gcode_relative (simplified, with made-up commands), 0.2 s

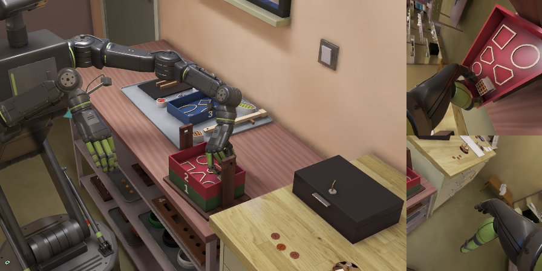R 559 -29 274, 0 0 -100, 100 0 0, 96, tips 15 -12 123, 21 106 124, 4 106 125, -13 107 122, -28 104 102. L 666 346 122, 43 18 -89, 2 98 21, 44, tips 15 -17 124, 23 -76 125, 6 -76 125, -10 -41 64, -21 -39 58. Base. Camera 1657 -608 1108, -64 55 -54, 65 76 0

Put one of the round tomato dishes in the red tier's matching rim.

T2 G91 G1 X-0.3 Y-0.5 Z13.2 A0.0 B0.0 C0.0 S43.9
